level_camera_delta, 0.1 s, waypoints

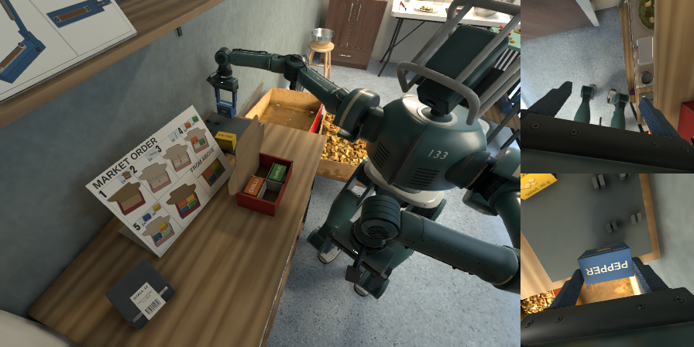R -165 653 1053, -4 100 -7, -89 -1 45, 79. L 206 585 240, 0 100 0, -70 0 71, 110. Base. Camera 752, 0 74 67, 100 1 0

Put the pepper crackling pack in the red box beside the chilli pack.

R557464462499525501498 L501500500500500500500 B500500500
